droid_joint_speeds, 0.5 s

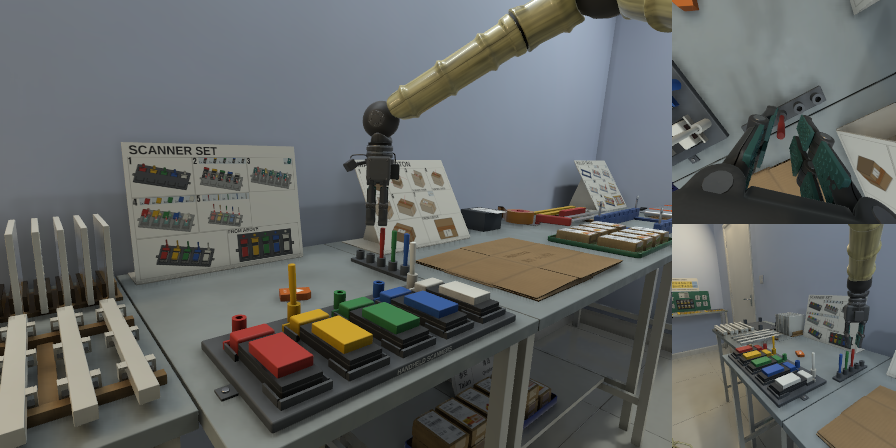R joints 128 41 27 91 -58 -58 -14, 803 -404 135, 0 0 -100, 62 -78 0, 29. Torso joints 634. Base. Camera 187 332 297, 71 -68 -19, -69 -72 2

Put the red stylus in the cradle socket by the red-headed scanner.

[-0.09, -0.02, -0.03, 0.00, -0.02, 0.11, 0.01, 0.74, 0.000, 0.000, 0.000, 0.000]
